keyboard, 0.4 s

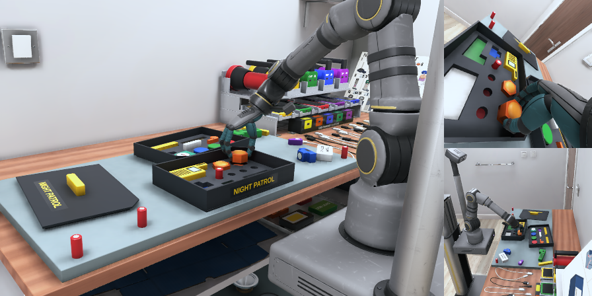R 52 297 954, -1 100 0, -98 -1 -22, 34, tips 13 15 104, 18 61 105, 4 62 105. Base. Camera 360, 1 29 96, 100 -4 0

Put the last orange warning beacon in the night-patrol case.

> f7 i1 q1 x14
